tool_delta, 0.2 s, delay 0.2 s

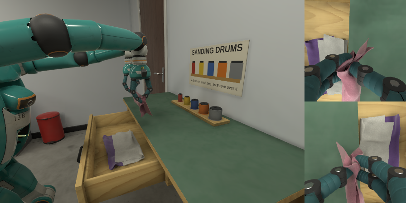R -54 163 608, -1 100 -1, -94 -1 -34, 0, tips 0 -9 145, 12 8 147, -12 7 146. L -124 163 825, 1 100 0, 94 -1 34, 0, tips 0 -1 144, 12 -13 149, -12 -19 145. Base. Camera 1160, -1 28 96, 100 5 0

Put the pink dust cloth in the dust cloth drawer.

R500500500t500516492i500486494m500488494 L500500500t500487493i500519492m500504499 B496463499
